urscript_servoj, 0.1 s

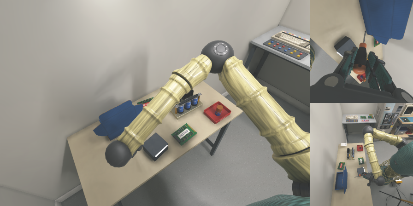R joints 112 12 74 112 83 101 54, 650 63 285, 42 -44 -79, 52 -59 61, 32. Torso joints 724. Base. Camera 290 169 970, 53 -35 -77, -63 -77 -9
servoj([1.9633, 0.2113, 1.2829, 1.9588, 1.4562, 1.7708, 0.9373])
rq_move(182)
set_torso([0.724])
set_base([0.000, 0.000, 0.0000])

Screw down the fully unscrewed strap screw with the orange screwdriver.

servoj([2.0124, 0.2775, 1.2291, 1.9706, 1.4717, 1.8009, 0.5039])
rq_move(255)
set_base([0.000, 0.000, -0.0001])
